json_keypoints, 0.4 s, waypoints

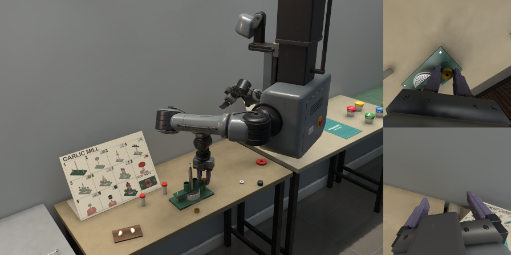R 514 -337 1140, 71 -40 -58, -3 -84 54, 94. L 387 79 889, 0 0 -100, -95 -32 0, 31. Base. Camera -520 1369 1919, 54 -72 -43, -81 -58 -4
{"right": {"points": [429.2, -289.3, 1210.1, 515.8, -289.5, 1109.4, 512.1, -385.4, 1171.0]}, "left": {"points": [387.0, 78.9, 1008.9, 362.6, 70.5, 888.9, 411.1, 87.1, 888.8]}, "base": [0.0, 0.0, 0.000]}

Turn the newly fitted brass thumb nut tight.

{"right": {"points": [429.3, -289.5, 1209.9, 515.9, -289.8, 1109.2, 512.2, -385.6, 1170.8]}, "left": {"points": [387.4, 79.2, 1008.9, 379.5, 54.7, 889.0, 395.4, 103.4, 888.9]}, "base": [-0.1, -0.5, 0.000]}
